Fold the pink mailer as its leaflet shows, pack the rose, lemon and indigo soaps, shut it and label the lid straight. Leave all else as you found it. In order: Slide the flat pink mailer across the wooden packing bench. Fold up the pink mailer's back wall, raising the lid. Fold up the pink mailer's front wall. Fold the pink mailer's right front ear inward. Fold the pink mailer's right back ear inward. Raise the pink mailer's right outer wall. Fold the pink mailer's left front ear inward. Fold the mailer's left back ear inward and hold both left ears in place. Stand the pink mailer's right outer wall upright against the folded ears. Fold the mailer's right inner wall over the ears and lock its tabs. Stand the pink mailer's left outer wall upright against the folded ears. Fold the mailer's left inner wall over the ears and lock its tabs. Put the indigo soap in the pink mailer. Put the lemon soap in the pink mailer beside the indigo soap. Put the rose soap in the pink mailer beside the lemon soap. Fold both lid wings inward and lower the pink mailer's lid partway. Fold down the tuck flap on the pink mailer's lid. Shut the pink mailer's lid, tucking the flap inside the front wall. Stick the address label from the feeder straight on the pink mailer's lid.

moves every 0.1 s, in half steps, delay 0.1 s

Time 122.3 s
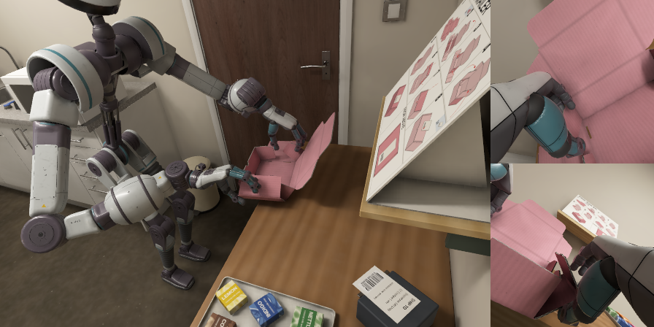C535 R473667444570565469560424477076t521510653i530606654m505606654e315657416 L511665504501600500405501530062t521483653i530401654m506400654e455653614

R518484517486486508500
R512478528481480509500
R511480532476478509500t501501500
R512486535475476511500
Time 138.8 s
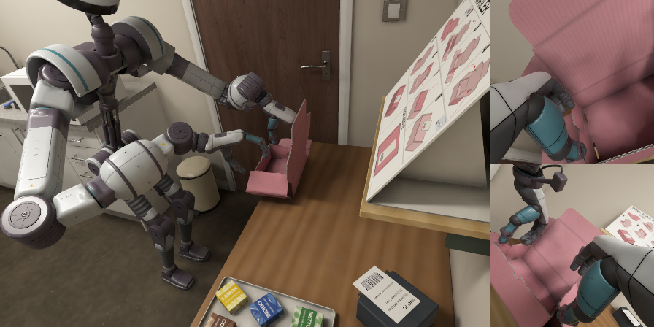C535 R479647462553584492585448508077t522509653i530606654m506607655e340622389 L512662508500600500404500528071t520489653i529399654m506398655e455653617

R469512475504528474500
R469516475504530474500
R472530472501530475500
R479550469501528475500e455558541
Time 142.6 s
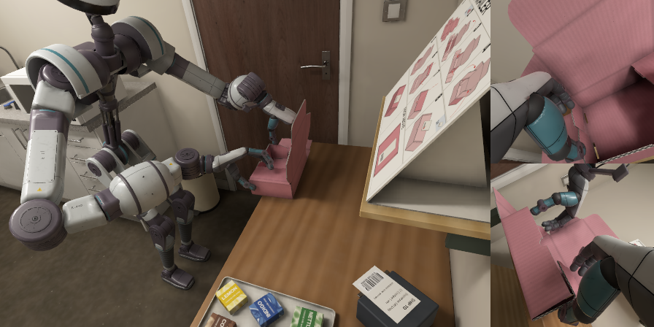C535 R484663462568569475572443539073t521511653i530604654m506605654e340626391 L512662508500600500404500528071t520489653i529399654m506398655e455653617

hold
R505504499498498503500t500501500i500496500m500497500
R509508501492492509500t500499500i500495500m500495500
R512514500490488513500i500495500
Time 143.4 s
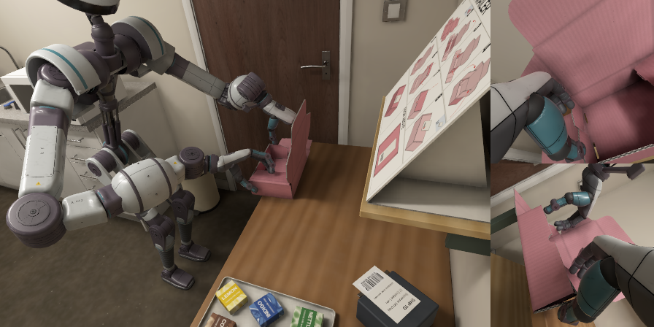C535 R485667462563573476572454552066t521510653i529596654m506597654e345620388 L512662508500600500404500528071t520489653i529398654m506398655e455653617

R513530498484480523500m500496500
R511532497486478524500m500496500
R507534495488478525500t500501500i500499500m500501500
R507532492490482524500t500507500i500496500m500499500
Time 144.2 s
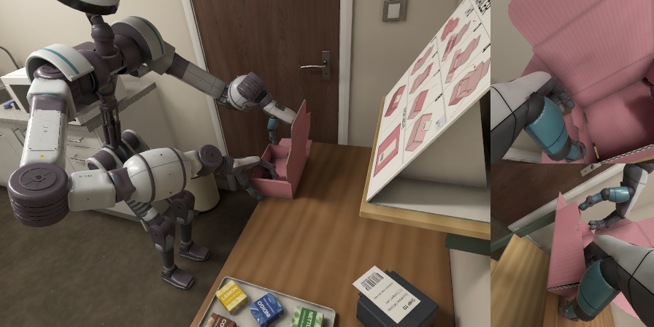C535 R487677461547585476564486575056t521518653i529595654m506593654e363596384 L512662508500600500404500528071t520489653i529398654m506398655e455653617

R503508490501490519500t501504500i500496500m500494500
R506506490498486515500t501504500i500496500m500494500e546420504
R507504492493478512500t501504499i500496499m500494499
R506502494489474510500t501504499i501494499m500494499
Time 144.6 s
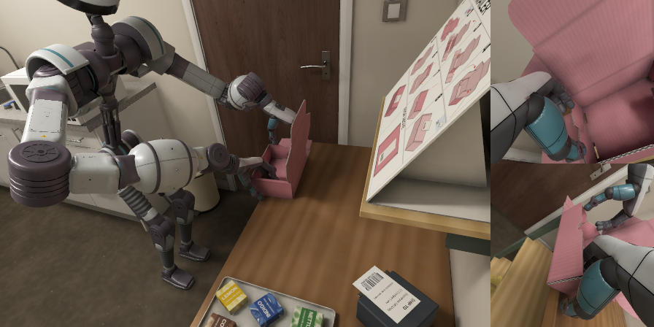C535 R487677459539590479558493581047t521523653i529592655m506588655e371582384 L512662508500600500404500528071t520489653i529398654m506398655e455653617

R506502494488472509500t500503499
R506502494488472509500t500502500i501496500m500495499e569394536
R506504494489476510500t500502500i500496500e568404542
R505504496491482507500m500496499e551430535
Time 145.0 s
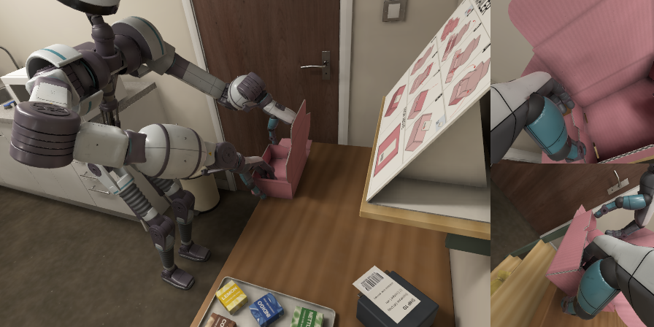C535 R487677458539590480541503591040t522527652i530588654m506585654e383562388 L512662508500600500404500528071t520489653i529398654m506398655e455653616

R505506496495492504500t500502500i500495500m500496500
Rt500503500i500496500m500496500
Ri500495500
Rt500503500i500495499m500496499
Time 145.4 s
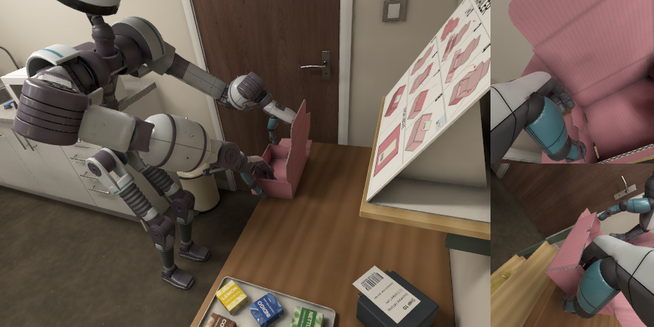C535 R487677458539590480536505593034t522529652i529586654m506581654e390552393 L512662508500600500404500528071t520489653i529398654m506398655e455653616

Rt500503500i500494499m500496499
hold
Rt500503499i501495499m500496499
Rt500504499i501495499m500496499
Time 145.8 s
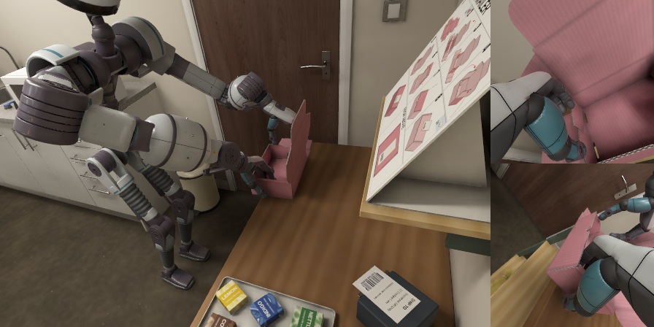C535 R487677458538590479536506593028t522532652i529582654m506579654e390552393 L512662508500600500404500528071t520489653i529398654m506398655e455653616

Rt500505499i500494499m500496499
Rt500505499i500494499m500496499
Rt500505499i500494499m500496499
Rt500505499i500494499m501496499
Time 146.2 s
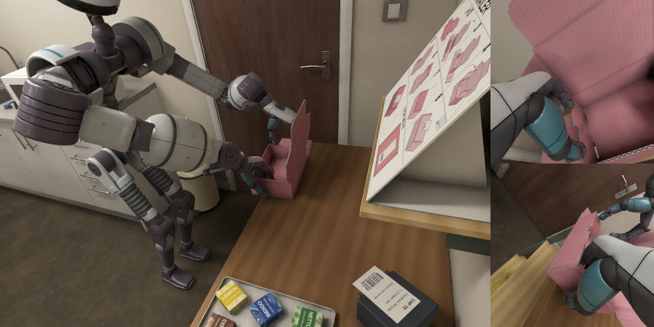C535 R487677458538590479536506593019t522538651i530578653m505576653e390552393 L512662508500600500404500528071t520489653i529398654m506398655e455653616

Rt500505499i500494499m501496499
Rt500505500i500494499m500496500
Rt500506499i500494498m500495499
R502504501t501507499i500494499m500495499
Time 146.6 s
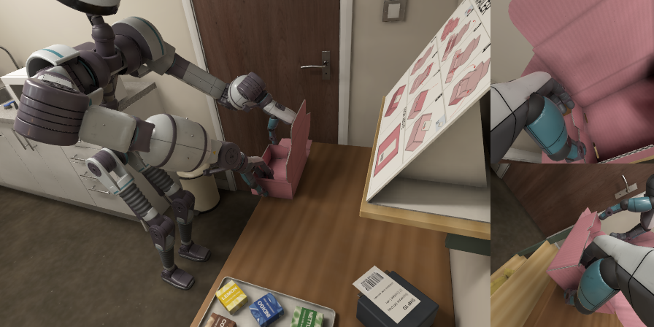C535 R487677458538590479536506593011t522542651i530573653m506572653e390552393 L512662508500600500404500528071t520489653i529398654m506398655e455653616

Rt501509498i500494499m500495499
Rt501510498i500495499m500495499
Rt501511497i500494499m500495499
Rt502513496i500493498m500494498
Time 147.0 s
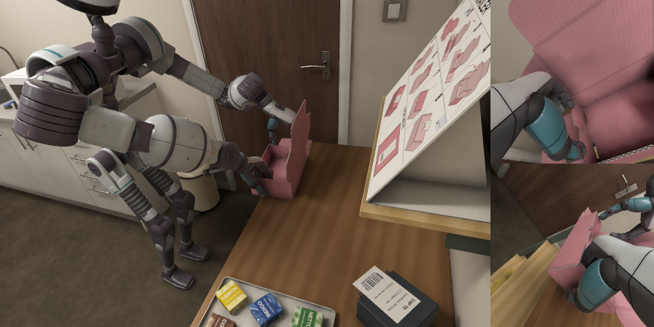C535 R487677458538590479536506593005t522543651i530569653m506569654e390552393 L512662508500600500404500528071t520489653i529398654m506398655e455653616

Rt502514496i500492498
Rt502516495i500492497m501493498
Rt502517495i499491497
Rt503519494i499490497m501492498 L502522501
Rt503520493m500492496 L483498493501502498500t501498501i501498500m500499500
Rt503521492i500489496 L462470482501506498500t501500501i501497500m500497500e508494491
Rt503523492m500492496 L458458473499518497500t501503500i500497500m500497500
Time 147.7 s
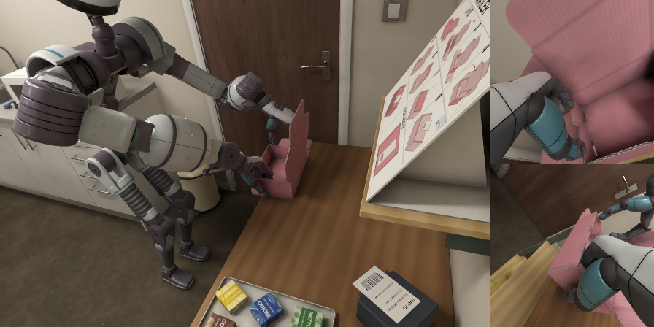C535 R487677458538590479536506593004t522543652i529567653m506567654e390552393 L509661507500600500404500529070t521487653i530397654m506397654e455653616

L469466470498530499500t500503500m500497500
Rt503524491i499488495m501491496 L481488470498536499500
L490494469498538499500
Rt504525490i500486494m501490495 L494496471498540499500
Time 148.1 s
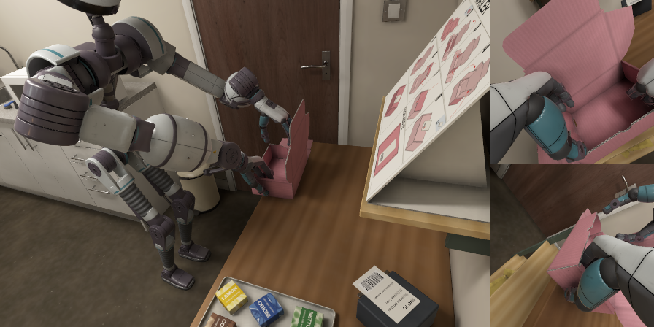C535 R488677458538590479536506593004t522544652i529568653m506567654e390552393 L503655501502600499412502548076t521490653i530394654m506394654e458651615

L497498470496540500500
Rt504527489i500485494m501489495 L497498473496540500500
L497500473498540499500
Rt504528488i499484493 L497498473498540499500
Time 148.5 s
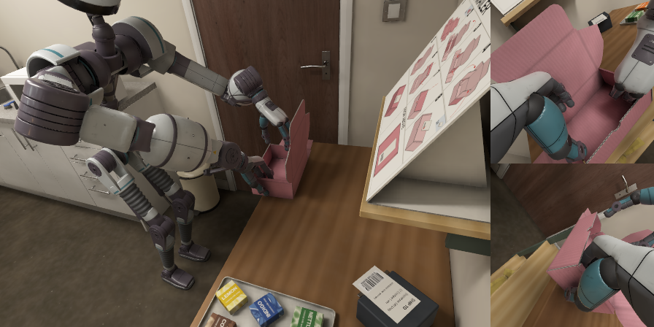C535 R488677458538590479536506593003t522544652i530568654m506567654e390552393 L502654495502600498429503570076t521491653i530394654m506394654e460648617

L497500473497538498500
Rt504530487i499483492m500488494 L497498473496538500500
L497500473497540501500
Rt505532487i499482492m500487494 L498498471498540499500
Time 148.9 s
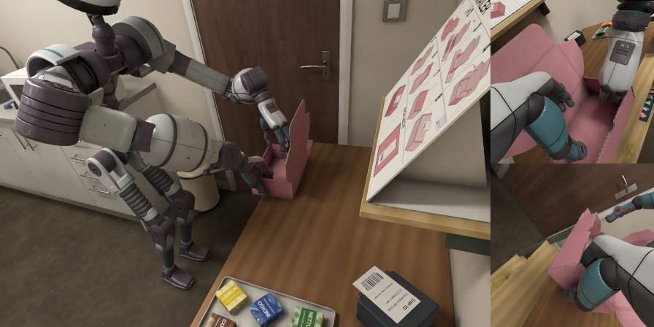C535 R488677458538590479536506593003t522544652i530568653m506567654e390552393 L501654490502600496451505587076t521491653i530394654m506394654e462645616

L498498468498538499500
L497500466498538499500
L500498465499540497500
L501500463500540496500
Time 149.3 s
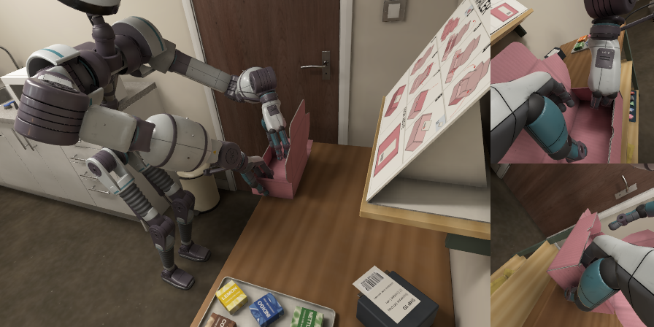C535 R488677458538590479536506593003t522544652i530568654m506567655e390552393 L501654483502600494477506597076t521491653i530394654m506394654e466642613

L500498461502538497500
L500502456503538495500
L503500455504538493500
L504500454504538493500
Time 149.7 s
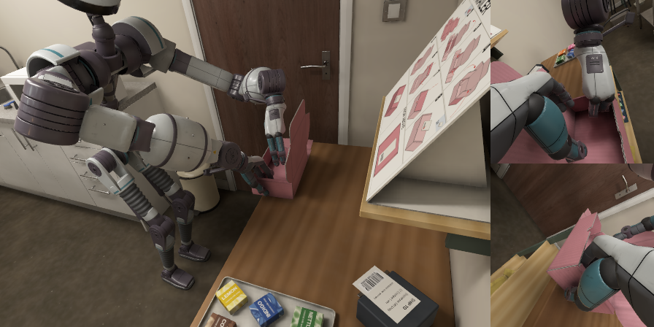C535 R488677458538590479536506593003t522544652i530568654m506567655e390552393 L501654475505600495505505600076t521491653i530394654m506394654e470638605

L504500454504536493500
L503510455504534493500
L500524461504532493500
L501522475502522497500
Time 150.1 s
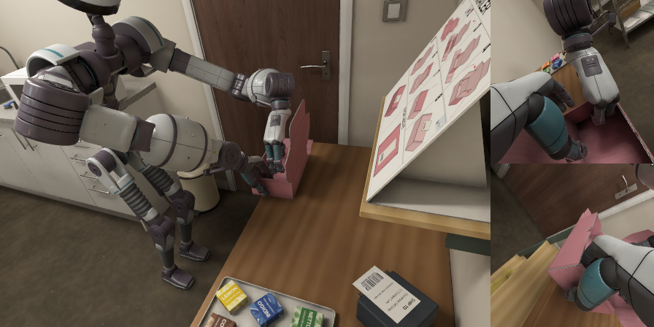C535 R488677458538590479536506593003t522544652i530568654m506567655e390552393 L502655466509600497530501595076t521491653i530394654m506394654e474634593

L502510489501510498500
hold
hold
hold
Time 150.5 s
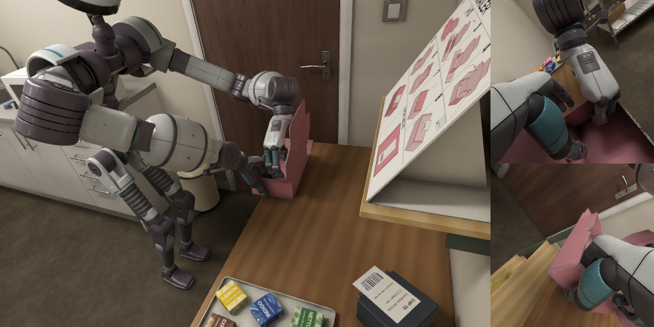C535 R488677458538590479536506593003t522544652i530568654m506567655e390552393 L502657464510599497537499593076t521491653i530394654m506394654e475633588

hold
L498500499
hold
hold
L500500500
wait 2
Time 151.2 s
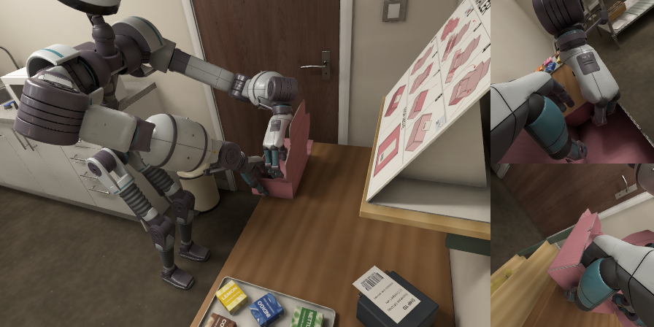C535 R488677458538590479536506593003t522544652i530568654m506567655e390552393 L502656464510599497537500593076t521491653i530394654m506394654e475633589

L502510501
L504522500
Rt505532485i499483492m501486492 L504530500
L503526499
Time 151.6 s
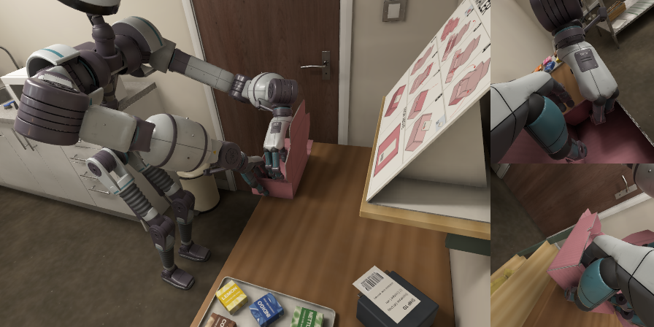C535 R488677458538590479536506593003t522544652i530568654m505567655e390552393 L502659464510599497537500593076t521491653i530394654m506394654e474634589

L502522501
L502524501
L501526503
Li501500501
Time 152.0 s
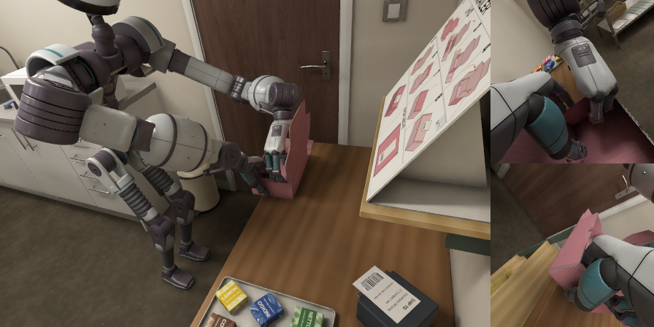C535 R487677458538590479536506593003t521544651i528568653m504567654e390552393 L502661463510599495537501593077t521491653i529394654m506393654e473635589

hold
Lm501501500
Rt505528489i501485494m502488494 L502520501505502499500
Rt502514496i501493498m501494498 Lm501502501
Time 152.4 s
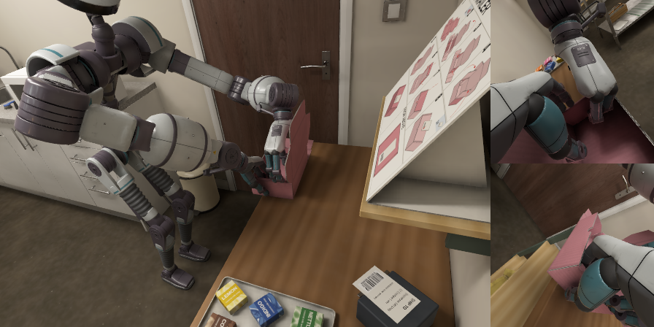C535 R487677458538590479536506593003t521544651i528568653m505567654e390552393 L502662463509599494537502593077t521491653i529394654m506393654e473636590

Rt500499500i499500500m499500500 L502522501
Ri499500500m499500500 L502524501i502500501
Ri499501499m500501499 L501526503
Rt501500499
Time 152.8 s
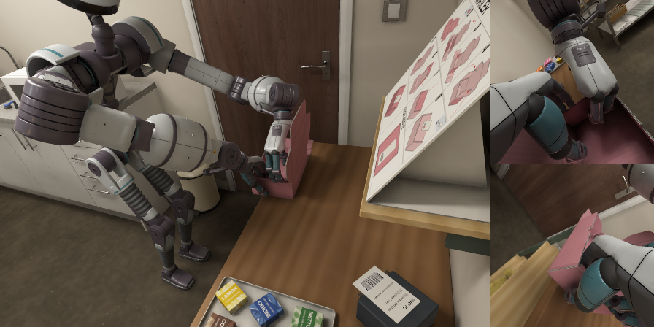C535 R487677458538590479536506593007t520541652i528569654m504568655e390552393 L502662463509599493537503593077t521491653i530394655m506394655e473636590

Rt501499500i500502500m500502500 L502526504
Rt501497500i500505500m500505500 Lm500502500
Rt500497500 Li501499500
Rt500498500i500505500m500502500 L502526501
